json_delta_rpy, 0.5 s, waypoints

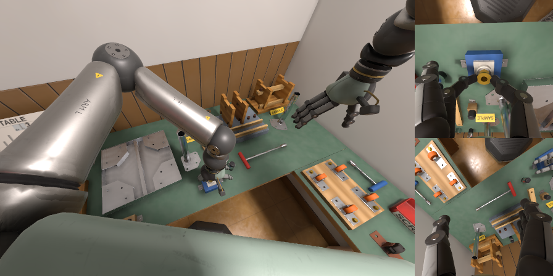R 479 -318 344, 0 0 -100, 0 100 0, 126, tips 0 -75 145, 23 74 147, 0 74 147, -23 74 147. L 362 18 73, 11 5 -99, -38 93 0, 21, tips 0 20 145, 23 -86 142, 0 -18 146, -23 -86 142. Base. Camera 129 7 659, 61 7 -79, 11 -99 0

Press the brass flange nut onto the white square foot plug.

{"right": {"position": {"x": 0.1, "y": 0.2, "z": 0.1}, "rotation": {"roll": -0.1, "pitch": -0.1, "yaw": 0.0}}, "left": {"position": {"x": 1.9, "y": -0.2, "z": -1.9}, "rotation": {"roll": -0.1, "pitch": -0.1, "yaw": -3.3}, "grip": 0.05, "thumb": {"thumb_x": 0.0, "thumb_y": -9.5, "thumb_z": -2.8}, "index": {"index_x": 0.0, "index_y": 0.2, "index_z": 0.1}, "middle": {"middle_x": 0.0, "middle_y": 13.8, "middle_z": -4.8}, "ring": {"ring_x": 0.0, "ring_y": 0.2, "ring_z": 0.1}}, "base": {"forward": 0.0, "left": -0.1, "turn_left": 0.0}}
